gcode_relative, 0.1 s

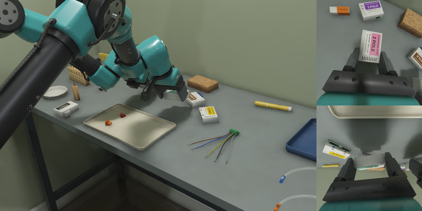R 807 -131 859, 41 -4 -91, -8 99 -8, 74. L 870 39 842, 70 7 -71, 10 -99 0, 49. Camera -93 -788 1405, 69 56 -46, 59 -80 -8

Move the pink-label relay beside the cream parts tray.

T1 G91 G1 X9.5 Y15.6 Z-2.2 A1.3 B-2.1 C-4.9 S64.5
T2 G91 G1 X10.6 Y13.9 Z2.2 A-0.1 B-0.2 C-1.0 S39.5
